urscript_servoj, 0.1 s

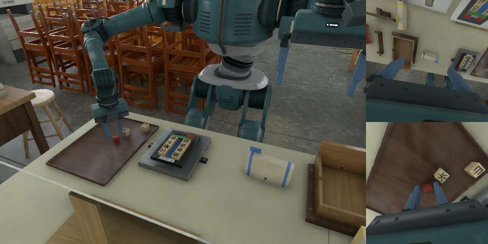R joints 63 57 -84 102 -108 77 -4, 428 -282 35, 0 -1 -100, -77 63 0, 33. L joints 120 49 -106 89 109 -98 39, 482 282 347, 0 0 -100, 0 -100 0, 110. Torso joints 385. Base. Camera 967 240 538, -76 -36 -54, -42 91 -2
servoj([1.1036, 0.9954, -1.4741, 1.7856, -1.8872, 1.3466, -0.0686]) # right
rq_move(179) # right
servoj([2.1030, 0.8634, -1.8433, 1.5620, 1.9096, -1.7137, 0.6762]) # left
rq_move(0) # left
set_torso([0.385])
set_base([0.000, 0.000, 0.0000])

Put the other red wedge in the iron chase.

servoj([1.0963, 0.9912, -1.4768, 1.7777, -1.8930, 1.3381, -0.0697]) # right
